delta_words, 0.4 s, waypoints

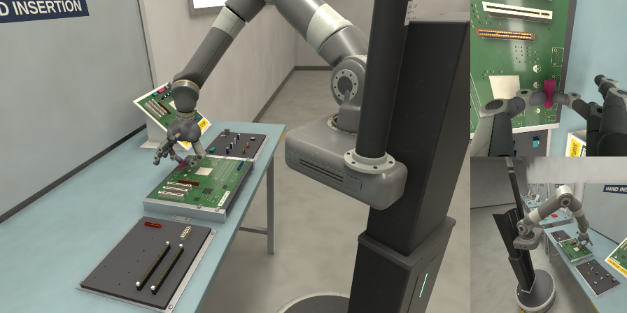R -214 511 987, -16 99 5, -94 -17 31, 10, tips 0 -16 157, 30 94 176, 0 17 161, -30 95 176. Base. Camera 575, -3 45 89, 100 6 0

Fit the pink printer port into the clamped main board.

R right 1 down 2 near 2 tipnear 1 tipright 2 close 9t500503498i500500500m500494497r500500500 B500500500
